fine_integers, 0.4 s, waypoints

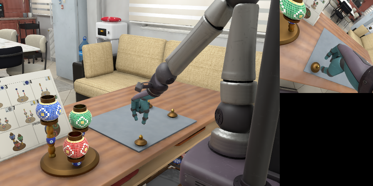R 438 -11 120, 0 0 -100, 99 -13 0, 15, tips 15 25 124, 16 68 125, 6 43 75, -10 40 66, -21 39 60. Base. Camera -220 772 566, 61 -73 -31, -76 -65 2
43789,-1116,12002,-23624,-20684,10,1538,1529,2520,12442,1561,6776,12511,648,4341,7452,-1005,4010,6612,-2139,3888,5997,0,0,0

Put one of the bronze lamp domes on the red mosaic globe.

43400,-1754,6564,-23836,-20428,46,1580,1541,2483,12449,1553,6797,12510,636,4365,7403,-1047,4025,6565,-2072,3888,5932,-8,4,2
